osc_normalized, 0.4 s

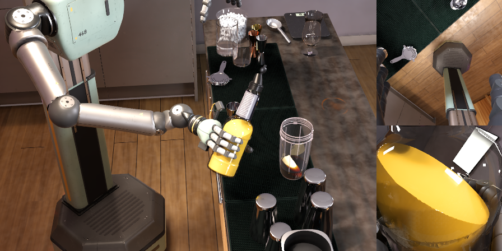R 845 -69 218, 100 1 -1, 1 -80 60, 55, tips 0 -40 144, 23 33 145, 0 33 145, -23 33 145. L 516 221 430, 0 0 -100, 0 -100 0, 126, tips 0 76 145, 23 -74 147, 0 -74 147, -23 -74 147. Camera 1605 -1044 1323, -54 55 -64, 73 68 -4

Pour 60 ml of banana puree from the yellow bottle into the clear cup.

[0.074, -0.132, 0.063, -0.304, 0.017, -0.310, 0.36, 0.000, 0.000, 0.000, 0.000, 0.000, 0.000, 0.000, 0.000, 0.000, 0.000, 0.000, 0.000, 0.000, 0.000, 0.000, 0.000, 0.000, 0.000, -1.00, 0.000, 0.000, 0.000, 0.000, 0.000, 0.000, 0.000, 0.000, 0.000, 0.000, 0.000, 0.000]
